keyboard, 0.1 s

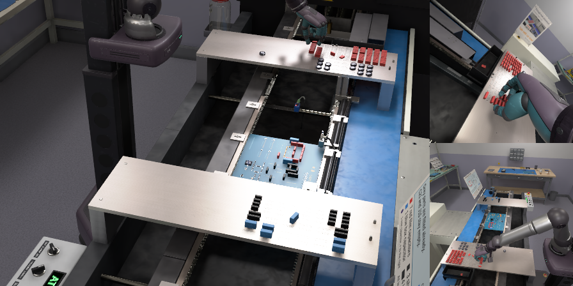R 360 925 1981, 3 100 -1, 96 -3 -27, 12, tips 15 28 124, 16 66 125, 7 44 74, -10 40 66, -21 39 59. Base. Camera 1196, 1 57 82, 100 -1 0

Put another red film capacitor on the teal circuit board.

> f2 s1
